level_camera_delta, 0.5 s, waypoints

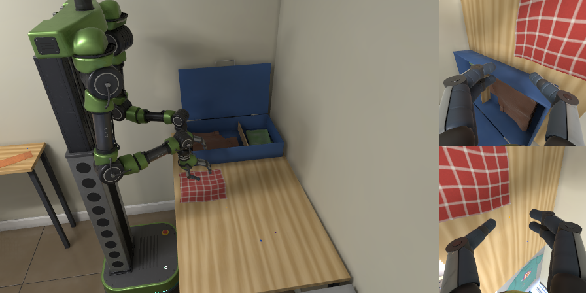R -94 1015 1164, 61 79 11, 78 -62 12, 56, tips 0 -37 145, 12 36 146, -12 36 146. L -127 1014 1363, 61 78 10, -77 62 -12, 57, tips 0 37 146, 12 -37 147, -12 -36 146. Base. Camera 1963, -1 59 81, 100 1 0

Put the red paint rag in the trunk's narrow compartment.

R502501503500500500501t500500500i500500500m500500500 L502502503500500500499t500500500i500500500m500500500 B501501500
